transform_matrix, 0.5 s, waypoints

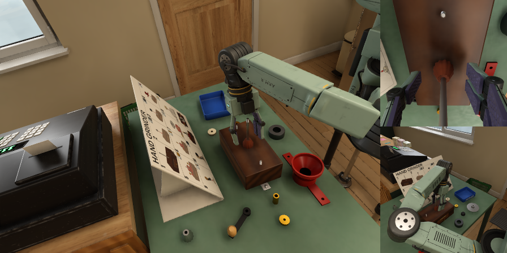R 607 -138 114, 5 25 -97, -98 19 0, 64. Base. Camera 915 273 672, -23 -69 -69, -87 46 -17
matrix: -0.184 -0.982 0.048 0.607 -0.949 0.191 0.250 -0.138 -0.255 0.000 -0.967 0.114; gripper: 0.064
base: 0.000 0.000 0.000

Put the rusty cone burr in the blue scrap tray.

matrix: -0.184 -0.982 0.050 0.608 -0.950 0.190 0.246 -0.138 -0.251 -0.002 -0.968 0.098
